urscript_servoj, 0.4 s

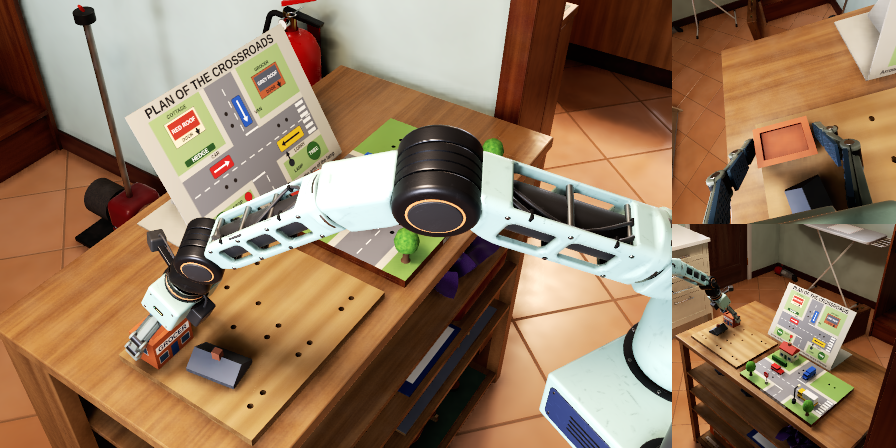R joints -62 62 -19 69 5 24 27, 545 545 61, 45 21 -87, 43 -90 0, 96. Torso joints 436. Camera -303 675 985, 66 -35 -66, -48 -88 -2
servoj([-1.0771, 1.0789, -0.3324, 1.2054, 0.0864, 0.4235, 0.4643])
rq_move(77)
set_torso([0.436])

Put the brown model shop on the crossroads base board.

servoj([-1.0765, 1.0797, -0.3320, 1.2051, 0.0865, 0.4231, 0.4642])
rq_move(153)
